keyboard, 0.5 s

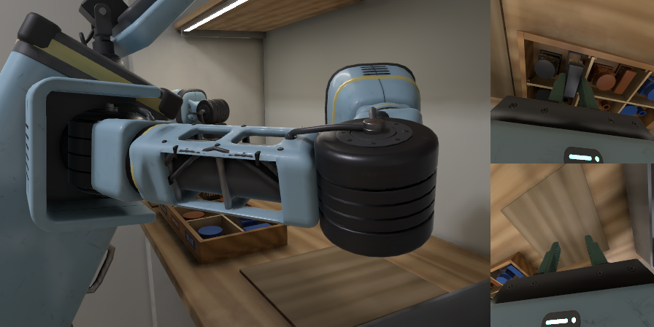R 180 218 606, 0 100 0, 19 0 -98, 48. L -92 267 1063, 0 100 0, 42 0 -91, 26. Base. Camera 358, -1 19 98, 100 4 0

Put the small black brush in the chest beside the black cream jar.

L> f38 x10
